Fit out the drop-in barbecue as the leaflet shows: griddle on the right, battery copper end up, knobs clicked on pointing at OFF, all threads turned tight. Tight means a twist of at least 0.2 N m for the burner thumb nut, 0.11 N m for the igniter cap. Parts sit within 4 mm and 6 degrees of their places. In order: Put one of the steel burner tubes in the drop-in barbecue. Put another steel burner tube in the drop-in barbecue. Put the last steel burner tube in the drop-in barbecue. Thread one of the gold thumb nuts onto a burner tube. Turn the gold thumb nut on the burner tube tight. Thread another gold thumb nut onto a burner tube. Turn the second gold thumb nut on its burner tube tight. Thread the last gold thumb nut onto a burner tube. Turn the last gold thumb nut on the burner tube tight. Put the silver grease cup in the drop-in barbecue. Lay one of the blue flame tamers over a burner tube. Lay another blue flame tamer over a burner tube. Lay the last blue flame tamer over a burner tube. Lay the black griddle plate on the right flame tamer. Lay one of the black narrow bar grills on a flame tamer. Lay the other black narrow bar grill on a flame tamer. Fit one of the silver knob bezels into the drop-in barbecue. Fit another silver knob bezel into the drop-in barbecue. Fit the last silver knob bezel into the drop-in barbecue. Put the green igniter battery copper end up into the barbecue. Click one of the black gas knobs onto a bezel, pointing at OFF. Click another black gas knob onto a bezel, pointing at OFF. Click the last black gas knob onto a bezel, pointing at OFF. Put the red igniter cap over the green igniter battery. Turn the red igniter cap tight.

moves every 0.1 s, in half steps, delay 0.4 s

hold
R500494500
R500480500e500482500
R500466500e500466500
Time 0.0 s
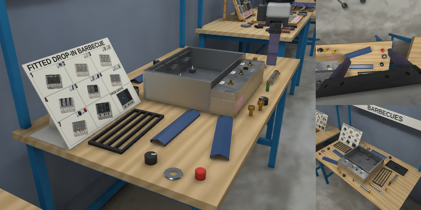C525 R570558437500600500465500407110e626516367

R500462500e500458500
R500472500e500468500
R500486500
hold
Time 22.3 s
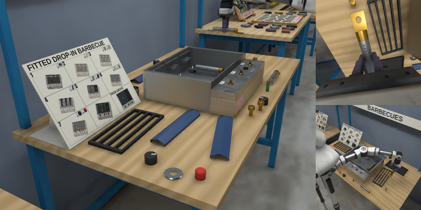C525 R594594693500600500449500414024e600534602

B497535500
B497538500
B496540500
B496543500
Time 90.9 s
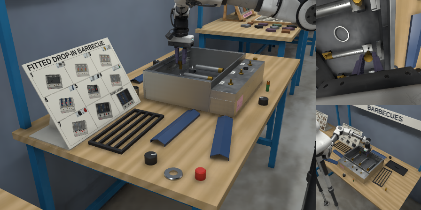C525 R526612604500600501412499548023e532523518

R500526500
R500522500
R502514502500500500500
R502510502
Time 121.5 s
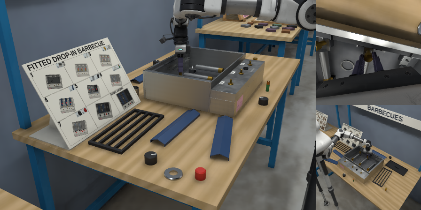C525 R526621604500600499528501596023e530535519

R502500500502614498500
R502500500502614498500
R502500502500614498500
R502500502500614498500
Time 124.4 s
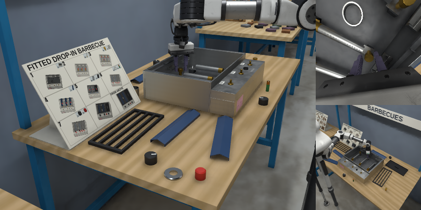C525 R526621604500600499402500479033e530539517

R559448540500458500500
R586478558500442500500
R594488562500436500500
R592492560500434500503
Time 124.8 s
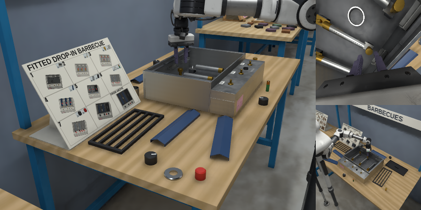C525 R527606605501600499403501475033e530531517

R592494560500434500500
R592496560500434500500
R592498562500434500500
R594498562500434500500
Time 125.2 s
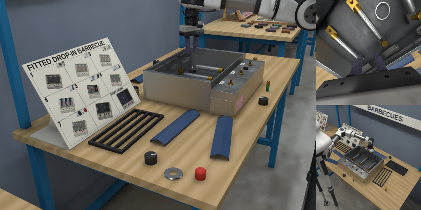C525 R544601616501600500421500438033e534528530

R594500560500434500500
R592500560500432500500
R592502560500434500500
R592506560500434500503
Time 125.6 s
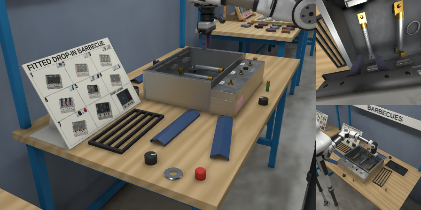C525 R564600629500600500459500409036e540526546

R594510560500434500500
R592514560500434502500
R592518560500436502500
R592522560502436500504
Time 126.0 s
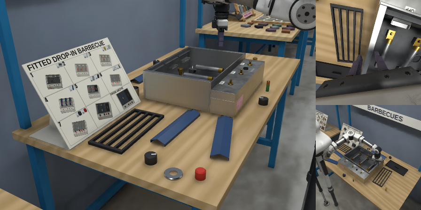C525 R583601642500600499506499400036e551526562

R590524558502436500500
R588526558502436500500
R590526558500436500500
R590526558500436502500
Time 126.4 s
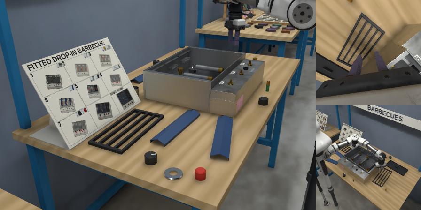C525 R603604655500600499551499414036e566529577

R590528558502436502500
R575530550502446502500
R553534533502462500500
R526528517502480500500
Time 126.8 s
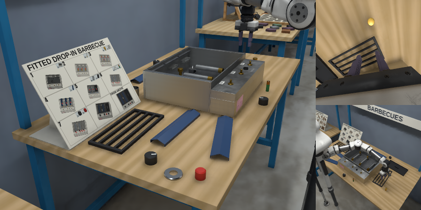C525 R621609667501600499585499447040e585535589

R508514508502492500500
hold
hold
hold
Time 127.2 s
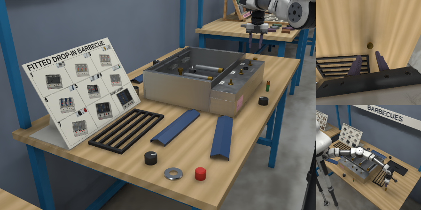C525 R636616676500600499598499478040e602542594

hold
R500520500
R502542500
R502560498500500502500
R502564498
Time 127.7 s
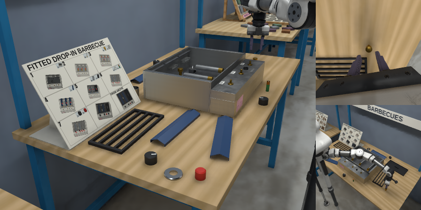C525 R636616676500600500598500480040e602542594

R502554498
R500538500
R500518502
hold
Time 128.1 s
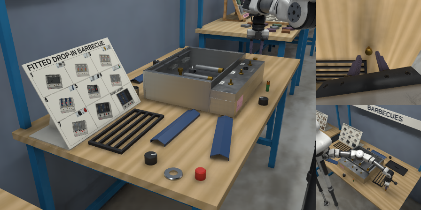C525 R636626676500600500598500480040e604548594

R500500500
R498500500500500500460
hold
R500500500
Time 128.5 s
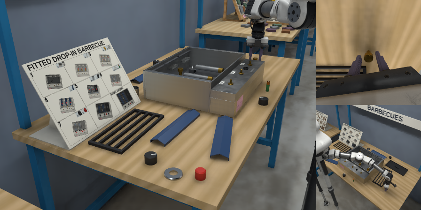C525 R636632676500600500598500480040e606551594

hold
hold
hold
hold
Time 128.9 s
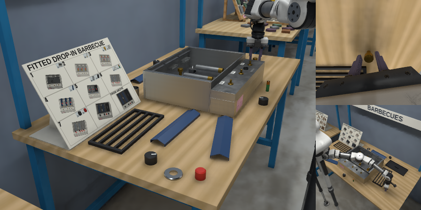C525 R636633676500600500598500480031e606551594

hold
R500474500
R498448498500496500500
R480428493500482500500
R457426481500464500500
R431436470500444500500
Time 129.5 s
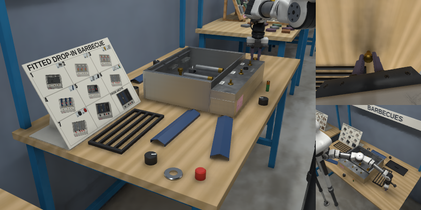C525 R636632676500600500598500480024e606551594

R413452462500428498500
R405460459500420498500
R403462457500418500500
R403462457498420500500
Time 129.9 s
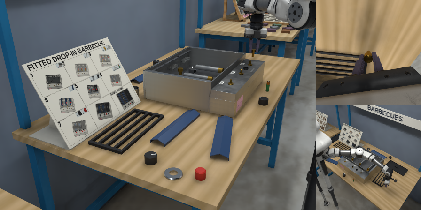C525 R628617673499600501600501504024e592539592

R403460457498420500500e433452452
R403460459498420500500e441450450
R405460459500418500500
R405462457500418500500
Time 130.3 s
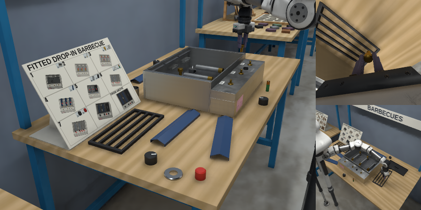C525 R608608664500600501581500559024e573530582

R403464457500418500500
R401468457498418500500
R401472457498418500500
R401480457500416500500e456486443
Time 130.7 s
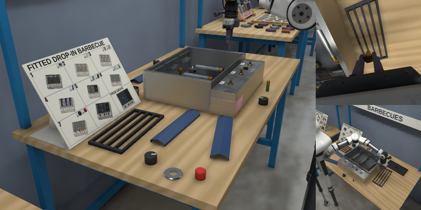C525 R588600654500600500534500594024e561520571

R399486455500416500500e456496443
R399492455500414500500
R401500457500418500500
R419518464500432500500
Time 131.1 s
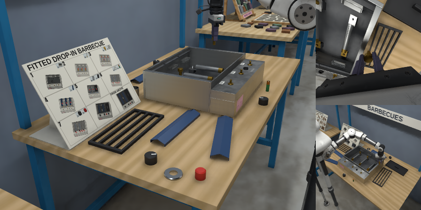C525 R567595645500600500475500597024e552513559

R443540474500452500500
R472558487498474500500
R490564496
R500560500
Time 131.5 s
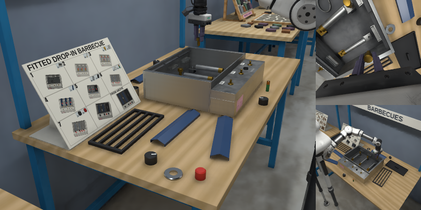C525 R547595636500600500426500567024e546512549

R500552500
R500532500
hold
hold
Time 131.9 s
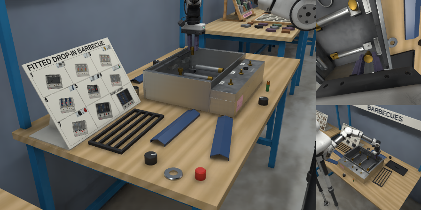C525 R543608634500600499419501558024e544518550

hold
hold
hold
hold
R502516498
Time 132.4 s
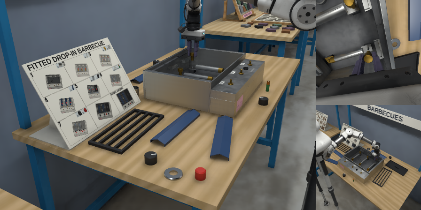C525 R543612634500600499419501558024e544521550

R502532498502500500500
R502538500
R500530500
R500524500
R500522500
R500514500
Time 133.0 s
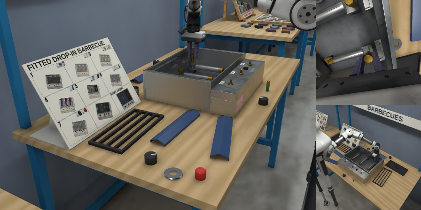C525 R544615634500600500419500558024e544522551

hold
R500502498500500502500
hold
hold
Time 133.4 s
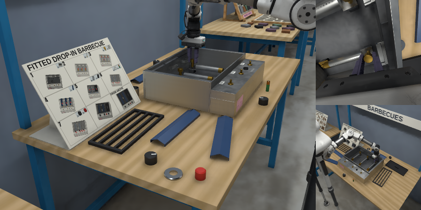C525 R544621634500600500419500558024e544526552

R500502498500544502500
R500502498500588502500
R500502498500608500500
R500502500500608500500
R500502500500610500500
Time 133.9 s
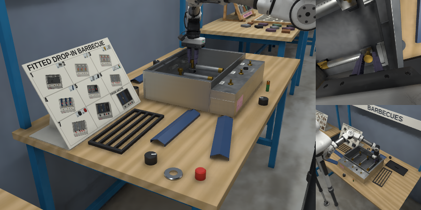C525 R544621634500600500420500560023e543526551

R500502500500610500500
R500502500500610500500
R500502500500610500500
R500502500500610500500
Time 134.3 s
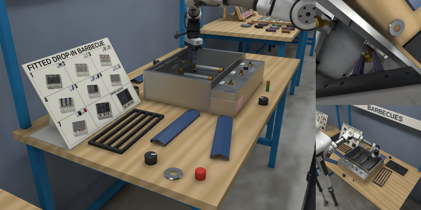C525 R544621634500600500484500599023e542530550

R500502502500610500500
R500502502500610500500
R500502502500608500500
R502502502500608500500
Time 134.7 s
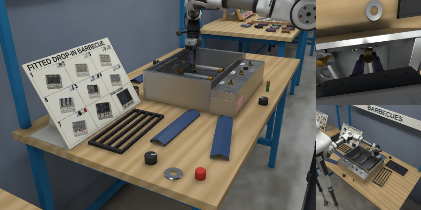C525 R544621634500600500559500581023e541533549

R502502502500610500500
R502502502500610500500
R502502502500610500500
R502502500500610500500
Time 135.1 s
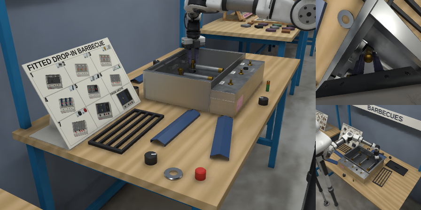C525 R544621634500600500599500516023e540535548

R504502500500610500500
R504502500500610500500
R504502500500610500500
R504502500500610500500
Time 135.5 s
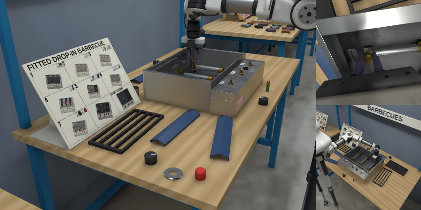C525 R544621634500600500581500441023e540537547

R504502500500610500500
R504502500500610500500
R504502498500610500500
R504502498500610500500
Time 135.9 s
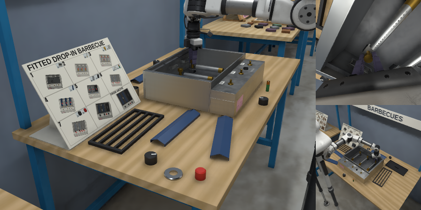C525 R544621634500600500515500401023e539539547

R504502498500610500500
R502502498498610500500
R502502498498604500510
R502502498498566500508
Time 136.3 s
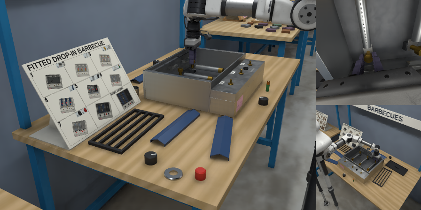C525 R544621634500600501441500419023e539540546

R502502498498526500500
hold
hold
R500500500500500500500
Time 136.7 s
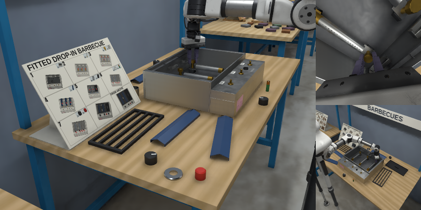C525 R544621635500600501402500480023e539542546

R500500500500492500500
R500500500500454500500
R500500500500414500500
R500500500500392500500
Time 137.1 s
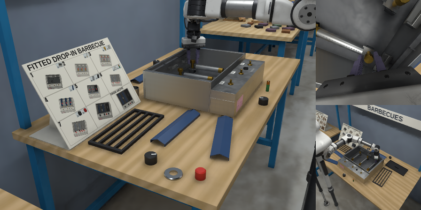C525 R544622634500600500401500485031e539542546

R500500500500388500500
R500498502500386500500
R500498502500386500500
R500500500500386500500
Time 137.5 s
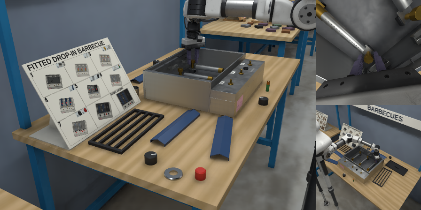C525 R544622634500600500422500438031e539541546

R500500500500386500500
R500500500500386500500
R500500500500388500500
R500500500500388500500
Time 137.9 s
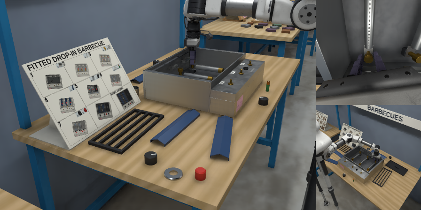C525 R544621634500600500493500400031e539540547

R500500500500386500500
R500500500500386500500
R500500500500386502500e504482506
R500500500500386502500
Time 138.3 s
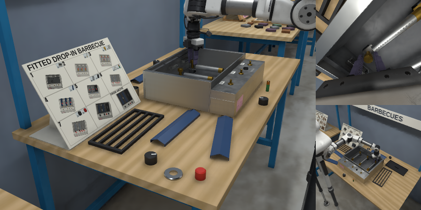C525 R544621634500600500568500427031e540538547

R500500500500386500500
R500500500502388500500
R500500500502388500500
R500500500500386500500
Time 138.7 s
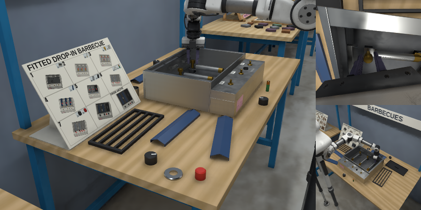C525 R544621634500600500600500501031e540535548

R500500500500386500500
R500500500500386500500
R500500500500386500500
R500498500500388500500
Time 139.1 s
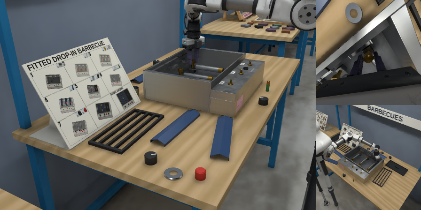C525 R544622634500600500568500574031e541533549

R500500500500388500500
R500500500500386500500
R500500500500394500500
R500500500500432500500
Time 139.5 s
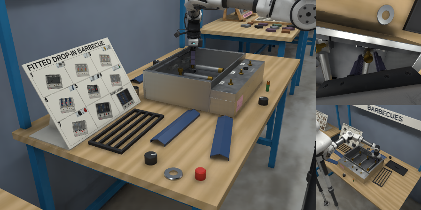C525 R544621634500600500492500600031e542530550

R500500500500474500500
hold
hold
hold
